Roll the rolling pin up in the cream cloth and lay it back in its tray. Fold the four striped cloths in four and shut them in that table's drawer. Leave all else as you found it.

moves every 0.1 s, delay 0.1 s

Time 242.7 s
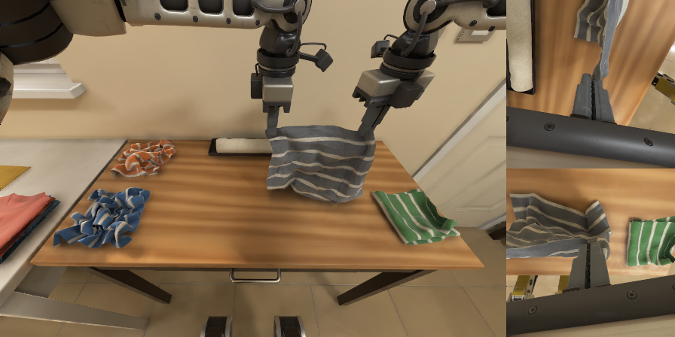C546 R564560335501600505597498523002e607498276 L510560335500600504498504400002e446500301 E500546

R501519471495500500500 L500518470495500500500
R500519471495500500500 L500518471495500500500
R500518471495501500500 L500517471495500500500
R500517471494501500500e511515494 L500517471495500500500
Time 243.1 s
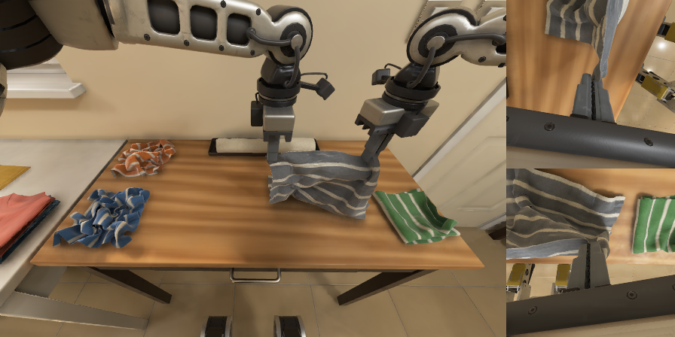C546 R564568322501600498597499523002e613503272 L510568322500600497498497400002e443501301 E500546

R500515472494500500500 L500515472494500500500
R501514474495500500500 L500514474494500500500
R500513476495500500500 L500513476495500500500
R500512476494500500500 L500512476495500500500
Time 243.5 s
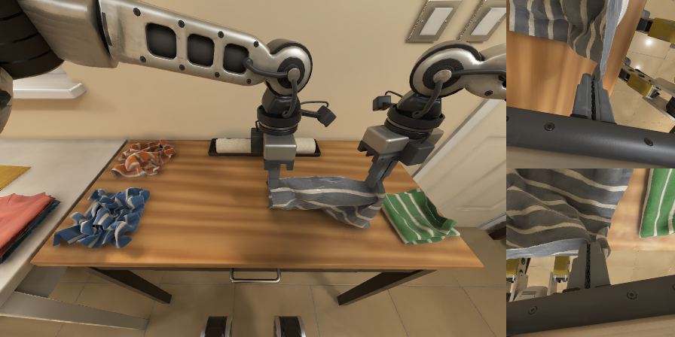C546 R564575310501600490597501523002e617508269 L510575310500599489498489401002e441504302 E500546

R500512476494500500500 L500511476494500500500
R500512476494500500500 L500511476493500500500
R500511475493500500500e504511497 L500511476493500500500
R500511475493500500500e504512497 L500510475493500500500
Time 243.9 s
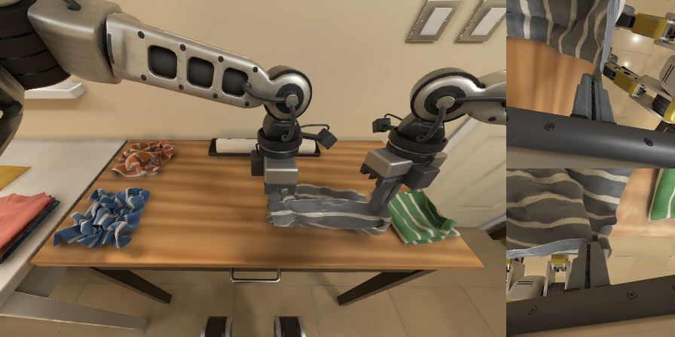C546 R564581298501598480597504523002e620513267 L511581298500598479498479402002e441508304 E500546

R500510476493500500500e504511497 L500510476493500500500
R500509478493500500500e503506497 L500510477493500500500
R500509479493500500500 L500509479493500500500e501507502
R500508480494500500500 L499508480494500500500e503504501
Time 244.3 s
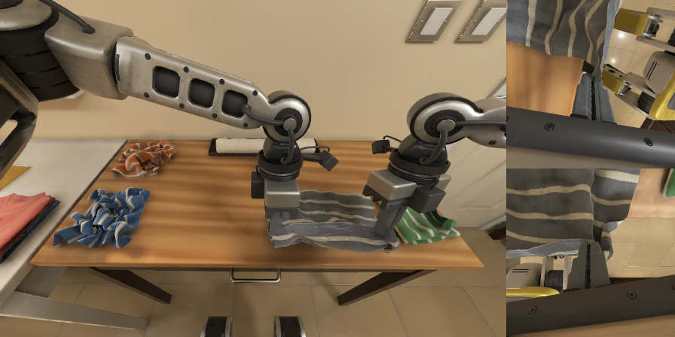C546 R564585287501595470597506522002e621516265 L510585287500595469498469405002e441511305 E500546

R500507482495501500500 L500507482495500500500e500507502
R500506485495501500500e503509498 L500506484495500500500e501508502
R500505488496500500500e503510498 L500504488496500500500
R501504490497500500500e501506498 L500503490497500500500
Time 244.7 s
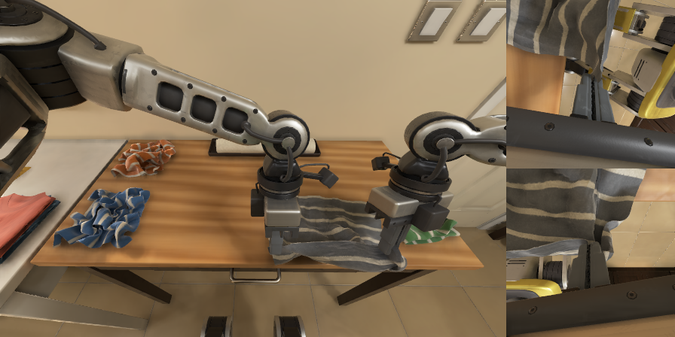C546 R564589280501593463597508521002e623520264 L510588280500593462498462407002e442514305 E500546

Re500503499 L500502494
R500500499
hold
hold
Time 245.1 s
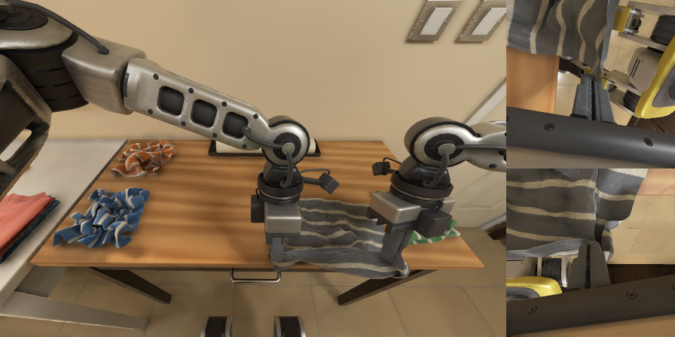C546 R564589279500592462597508521002e623520263 L510588279500592461498461408002e442514305 E500546

hold
R502499509 L501499510500501499500
R503498518 L503498521500502499500
R504497525 L505497528499502499500
R506497529 L506497532500503499500
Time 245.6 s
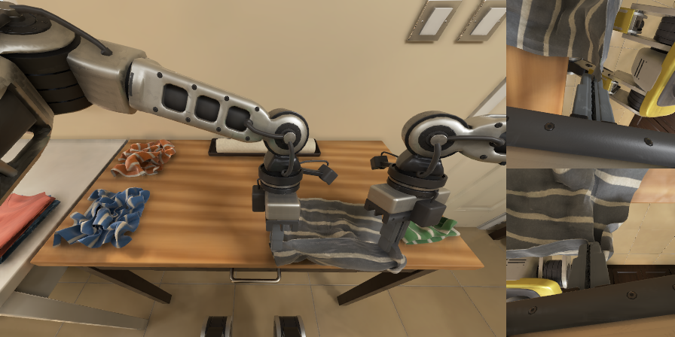C546 R565588284500592461597508521002e622520265 L511588285500592461496461408002e442515306 E500546

R506497531 L506498533
R506499531 L505499533500501500500
R506502529 L506502531500501500500
R506506527501499499500 L506507529501501499500
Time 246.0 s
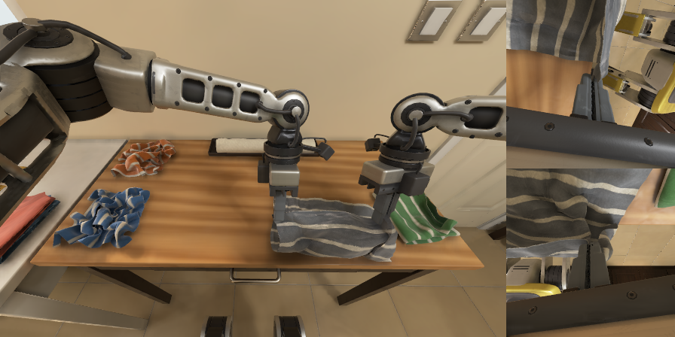C546 R567587298500592461597508521002e619519271 L514587300500592460493460408002e445518306 E500546

R506511526502500499500 L506512528502500500500
R506515526503500500500 L506515527503500500500
R507517525503500500500 L506517525503500500500
R506518523503500500500e492503511 L505518523503500500500
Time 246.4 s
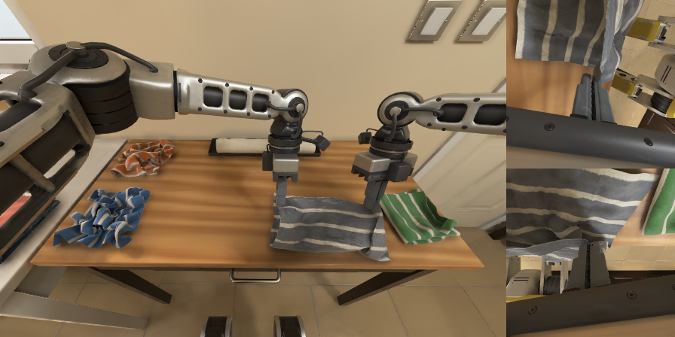C546 R570593310501593464597507522002e615520277 L517592312500593463493463407002e451523307 E500546

R505519520503500500500e493502509 L504519521503500500500
R504519518504500500500 L504520519503500500500
R504520517 L504521518503500500500
R504520516503500500500 L503521516503500500500
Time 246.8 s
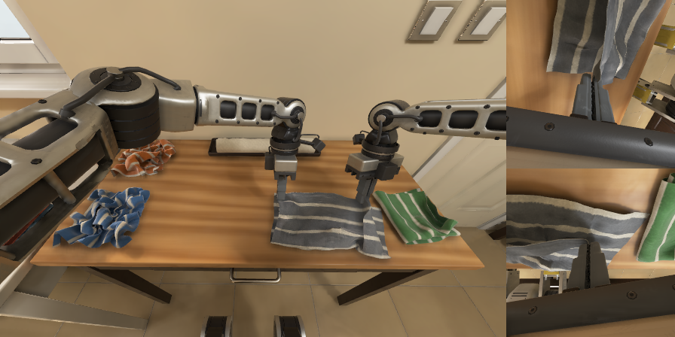C546 R572601318501595468597507522002e612522281 L519601321500594467493467406002e457529306 E500546

R503518513 L502518513503500500500
R502514509502500500500 L502514510
R502507505 L501507506
R501502502
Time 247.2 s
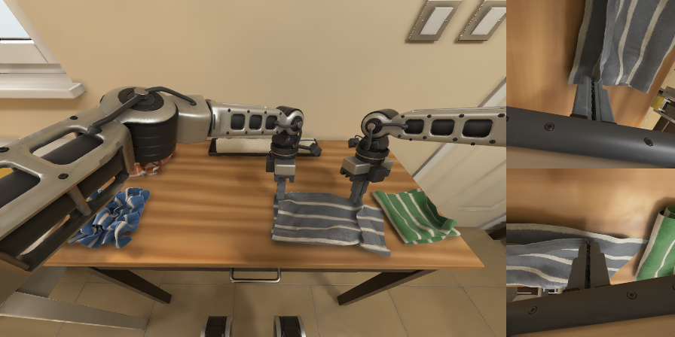C546 R573608323501595470597506522002e609525285 L520608326500595469493470405002e462535305 E500546

L500500500
hold
R500501500
R499503499 L498503501
R497506499 L497507502
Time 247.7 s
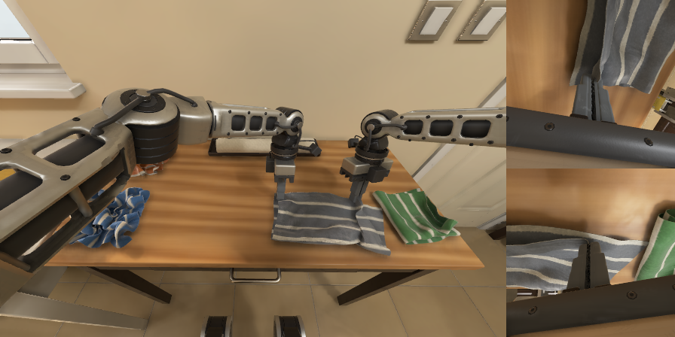C546 R573609324501596471597506522002e609526285 L520608326500595470493470405002e462535305 E500546

R497508500 L496508502
R498507501500500500513 L497507501
R499504500 L498505500
hold
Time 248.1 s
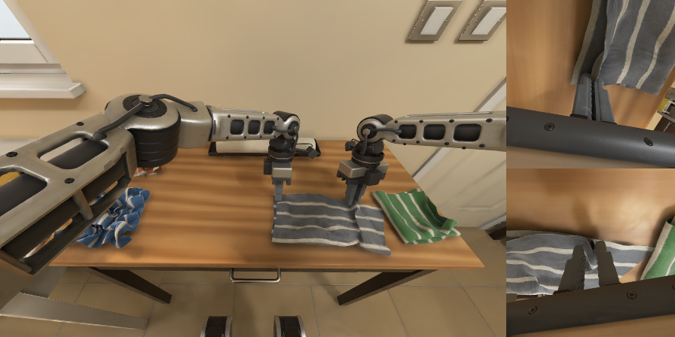C546 R572611324501596470597506522015e608527286 L519612327500595470493470405002e462537305 E500546

hold
R500500500500500500515
hold
R501498500
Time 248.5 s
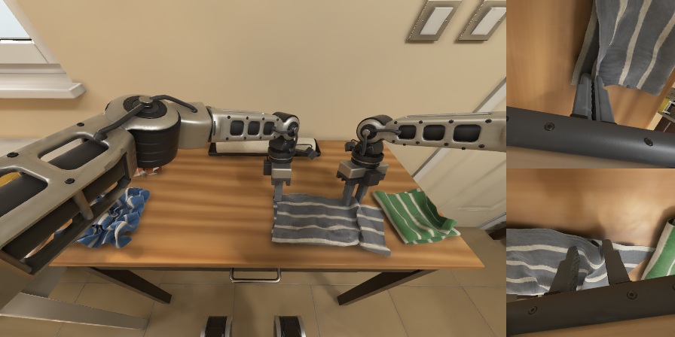C546 R572612324501596471597506522030e608527286 L518612327500595470493470405002e462537305 E500546

R503493500502500500500
R505486501503500500500
R506479501504500500500
R506474501505500500500
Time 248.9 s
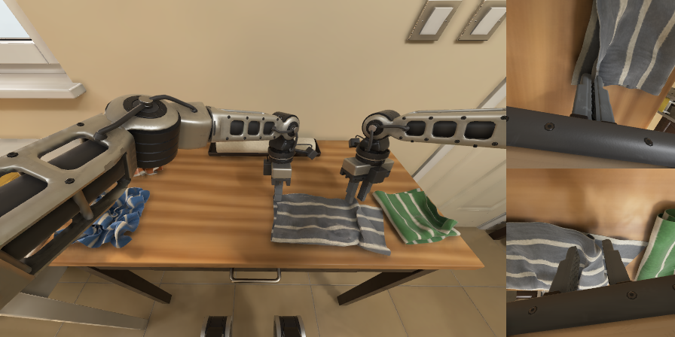C546 R574606324501597475597505522030e611524283 L518612327500595470493470405002e462537305 E500546

R506475500505500500500
R505480500504500499500
R502489501
hold
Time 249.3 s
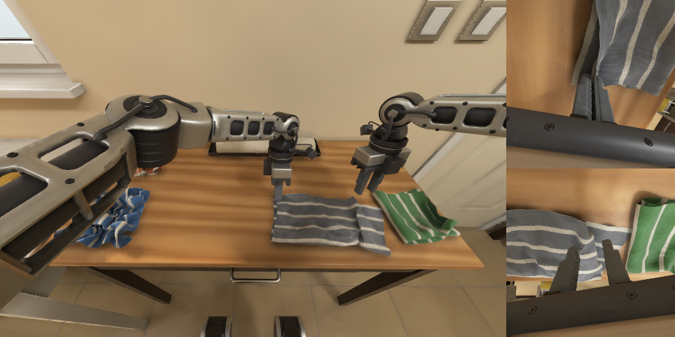C546 R576597324501598481597503523030e614521279 L518612327500595470493470405002e462537305 E500546

hold
hold
R498505497500507499503
R496511494500515498506
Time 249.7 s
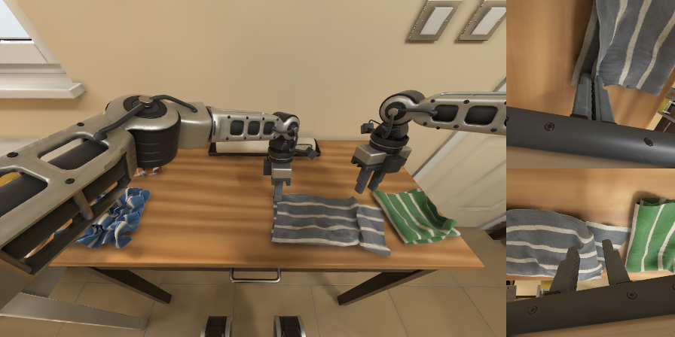C546 R576597324501598480598503521030e614521278 L518612327500595470493470405002e462537305 E500546

R496515493500516497500e500500500
R496516493501514497500
R497516495500508498500
R499518497
